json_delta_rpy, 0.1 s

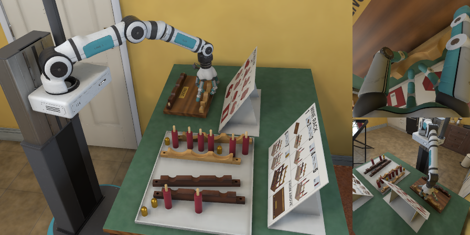R 528 555 53, 6 1 -100, 99 12 7, 37, tips 0 -27 146, 108 -35 133, 15 21 146, -15 22 146, -106 -34 135. Base. Camera 1023 -928 1043, -34 73 -60, 92 38 -7

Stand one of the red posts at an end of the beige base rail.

{"arm": {"position": {"x": -0.2, "y": 0.0, "z": 1.4}, "grip": 0.24, "index": {"index_x": 1.4, "index_y": -0.3, "index_z": -1.1}, "little": {"little_x": -1.7, "little_y": -0.6, "little_z": -1.1}}}
